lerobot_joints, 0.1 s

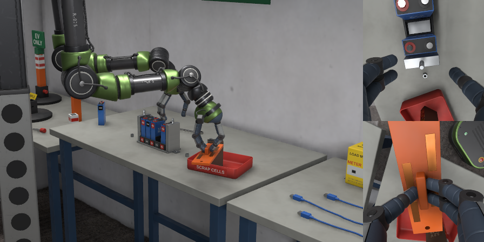R joints 0 -6 99 -25 -62 -139, 484 -260 140, 0 0 -100, -82 58 0, 7, tips 0 -13 145, 12 10 146, -12 10 146. L joints -22 -3 99 -27 -65 -142, 483 119 152, -2 8 -100, 98 22 0, 71, tips 0 45 146, 12 -43 146, -12 -44 146. Torso joints 834. Base. Camera -117 -1840 708, 30 92 -27, 95 -31 0
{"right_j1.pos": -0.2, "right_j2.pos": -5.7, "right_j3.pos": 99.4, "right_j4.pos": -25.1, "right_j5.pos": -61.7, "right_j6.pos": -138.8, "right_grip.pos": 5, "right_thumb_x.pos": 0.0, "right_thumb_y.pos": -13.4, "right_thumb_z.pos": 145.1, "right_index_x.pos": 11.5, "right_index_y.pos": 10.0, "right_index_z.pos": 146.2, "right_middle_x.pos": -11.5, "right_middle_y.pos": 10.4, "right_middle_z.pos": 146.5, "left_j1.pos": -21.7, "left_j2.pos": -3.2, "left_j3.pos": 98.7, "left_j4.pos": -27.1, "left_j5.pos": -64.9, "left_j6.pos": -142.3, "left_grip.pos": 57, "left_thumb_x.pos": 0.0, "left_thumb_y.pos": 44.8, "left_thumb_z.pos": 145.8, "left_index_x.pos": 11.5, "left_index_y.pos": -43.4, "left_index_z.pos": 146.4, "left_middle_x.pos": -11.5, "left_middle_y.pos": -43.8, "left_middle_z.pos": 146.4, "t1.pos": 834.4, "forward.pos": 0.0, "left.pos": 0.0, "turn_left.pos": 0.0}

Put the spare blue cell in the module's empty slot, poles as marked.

{"right_j1.pos": -0.3, "right_j2.pos": -5.7, "right_j3.pos": 99.5, "right_j4.pos": -25.1, "right_j5.pos": -61.8, "right_j6.pos": -138.8, "right_grip.pos": 0, "right_thumb_x.pos": 0.0, "right_thumb_y.pos": 0.1, "right_thumb_z.pos": 139.7, "right_index_x.pos": 11.5, "right_index_y.pos": -3.4, "right_index_z.pos": 139.7, "right_middle_x.pos": -11.5, "right_middle_y.pos": -2.0, "right_middle_z.pos": 141.4, "left_j1.pos": -14.9, "left_j2.pos": -8.5, "left_j3.pos": 104.1, "left_j4.pos": -28.6, "left_j5.pos": -66.2, "left_j6.pos": -142.4, "left_grip.pos": 57, "left_thumb_x.pos": 0.0, "left_thumb_y.pos": 44.7, "left_thumb_z.pos": 145.8, "left_index_x.pos": 11.5, "left_index_y.pos": -44.3, "left_index_z.pos": 146.3, "left_middle_x.pos": -11.5, "left_middle_y.pos": -44.2, "left_middle_z.pos": 146.4, "t1.pos": 834.5, "forward.pos": 0.1, "left.pos": -0.1, "turn_left.pos": 0.0}
